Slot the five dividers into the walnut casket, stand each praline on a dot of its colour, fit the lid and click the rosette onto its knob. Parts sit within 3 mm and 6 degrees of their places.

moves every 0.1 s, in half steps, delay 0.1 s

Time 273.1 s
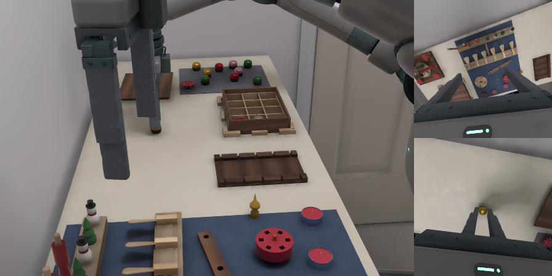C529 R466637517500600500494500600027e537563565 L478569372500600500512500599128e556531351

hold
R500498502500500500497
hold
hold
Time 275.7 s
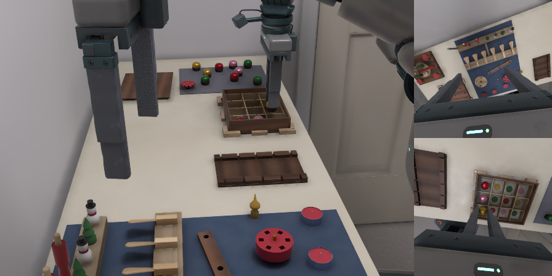C529 R537628520499600500494499600025e574546595 L478569372500600500512500599128e555531352

R504534497
R503526495
R504516497
R502508498
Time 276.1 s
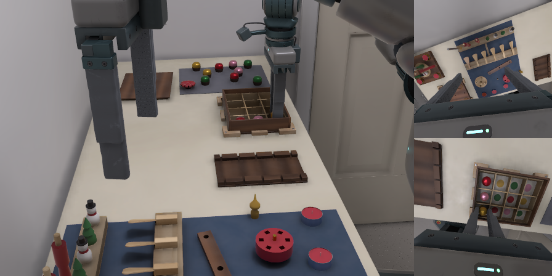C529 R539635520500600500494500600025e572548596 L478569372500600500512500599128e555531352

hold
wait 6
R502498500
hold
R502498500500500500503
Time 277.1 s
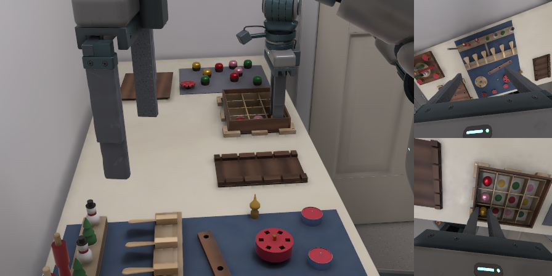C529 R539636520500600500494500600024e571548596 L478569372500600500512500599128e555531352

hold
hold
hold
R501486504
R501474506
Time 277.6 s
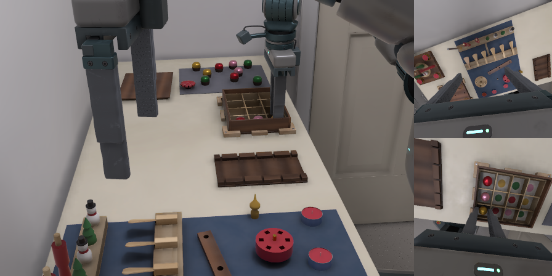C529 R539636520500600500494500600027e571548596 L478569372500600500512500599128e555531352

R501456506
R500448512e525484506
R489454544e537502526
R473470583e547526551
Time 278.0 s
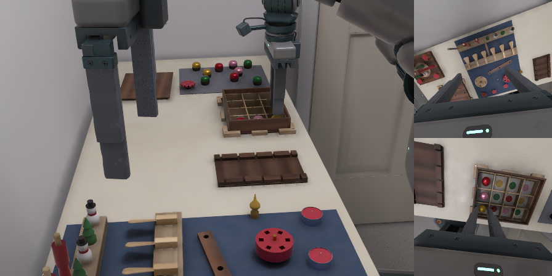C529 R539630521500600500494500600027e574547596 L478569372500600500512500599128e555531352

R460486624e554554572
R453494646500500500505e557566576
R451498656e556568572
R449498658e553566562
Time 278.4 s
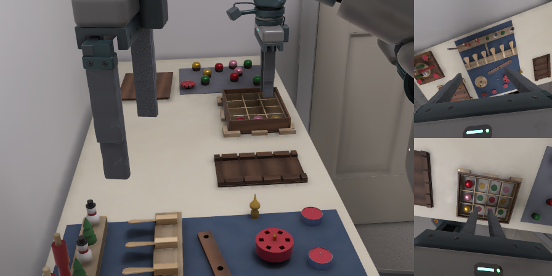C529 R533626537500600500494500600032e583553606 L478569372500600500512500599128e555531351

R447500661e547560551
R447500661e539552540
R447500661e530546532
R447498661e520538523
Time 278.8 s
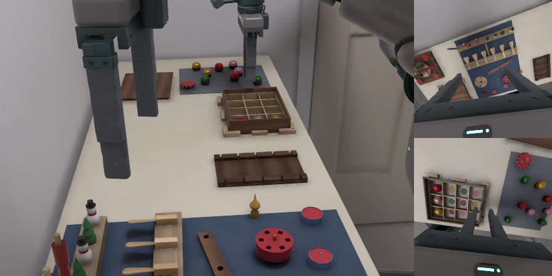C529 R523626566500600499494501600032e593565617 L478569372500600500512500599128e555531351

R447498661e511532516
R447500661e500526510
R447502657e493520505
R450508650e484516501
